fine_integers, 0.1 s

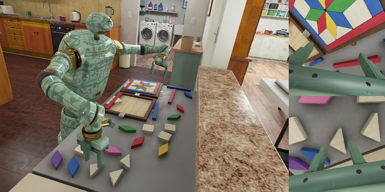R 598 -571 51, 0 0 -100, 100 -5 0, 51. L 495 321 131, 0 -44 -90, 64 69 -34, 110. Base. Camera 962 -982 592, -36 83 -43, 90 43 8
59769,-57084,5100,-22727,-21667,48,5121,49547,32141,13126,9940,27473,-6431,11000,0,0,0

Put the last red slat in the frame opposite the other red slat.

59765,-57109,5105,-22724,-21660,33,5121,52401,27954,11526,13625,26074,-5696,11000,9,14,-3
